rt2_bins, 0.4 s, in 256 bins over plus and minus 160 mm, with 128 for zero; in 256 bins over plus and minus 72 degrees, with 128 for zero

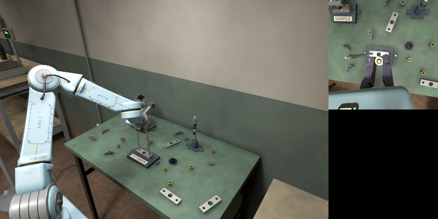R 593 55 194, 56 15 -82, 26 -97 0, 15. Base. Camera -26 -592 767, 67 58 -47, 63 -77 -5

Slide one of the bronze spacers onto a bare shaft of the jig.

0 128 128 107 128 128 128 255 128 128 128
